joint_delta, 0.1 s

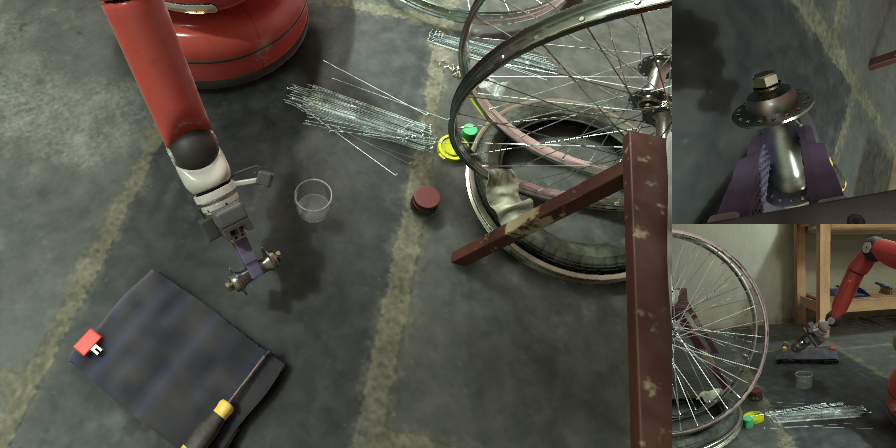R joints -17 68 10 88 151 26 -89, 672 339 124, 55 54 -64, 41 49 77, 24. Torso joints 22. Camera 952 533 911, -45 -9 -89, -24 97 3

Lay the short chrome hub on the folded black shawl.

R519520486435507463534476
